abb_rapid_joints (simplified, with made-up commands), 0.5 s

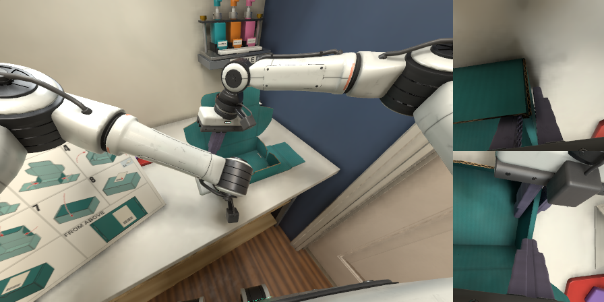R joints 104 23 -103 87 110 -67 46, 501 -14 103, 3 29 -96, -25 93 28, 0. L joints 101 -2 -116 105 -117 82 -53, 464 -14 22, 58 14 -80, -24 97 0, 16. Torso joints 293. Base. Head -9 45. Camera 151 -12 465, 70 -11 -70, -15 -99 0
T_ROB_R: MoveAbsJ [103.6,23.1,-103.0,87.4,109.7,-67.3,46.3], v10, fine, tool0;
T_ROB_R: g_MoveTo 0.0;
T_ROB_L: MoveAbsJ [101.4,-2.0,-115.8,104.9,-117.3,82.0,-52.8], v10, fine, tool0;
T_ROB_L: g_MoveTo 15.5;
Set_torso [292.7];
Set_base [0.0,0.0,0.0];
Set_head [-8.7,44.7];

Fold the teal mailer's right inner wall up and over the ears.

T_ROB_R: MoveAbsJ [104.8,28.2,-101.8,89.4,110.3,-69.8,43.7], v80, fine, tool0;
T_ROB_R: g_MoveTo 0.2;
T_ROB_L: MoveAbsJ [101.3,-1.9,-115.7,104.7,-117.1,81.9,-53.2], v10, fine, tool0;
T_ROB_L: g_MoveTo 22.4;
Set_torso [294.4];
Set_base [-0.3,0.0,0.0];
